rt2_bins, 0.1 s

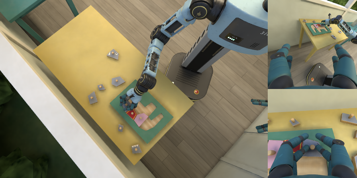R 575 -408 55, 65 -33 -69, -46 -89 0, 17, tips 19 -17 131, 19 16 130, -19 17 130, -19 -17 131. L 406 187 248, 37 -77 -52, -77 -57 30, 112, tips 19 66 131, 19 -66 131, -19 -66 131, -19 66 131. Base. Camera 656 -310 976, -20 -9 -97, -38 92 -1

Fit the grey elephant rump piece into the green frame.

0 128 128 130 128 128 128 208 128 128 128 128 128 128 128 128 128 128 128 128 128 128 128 128 128 128 0 128 128 128 128 128 128 128 128 128 128 128 128 128 128 128
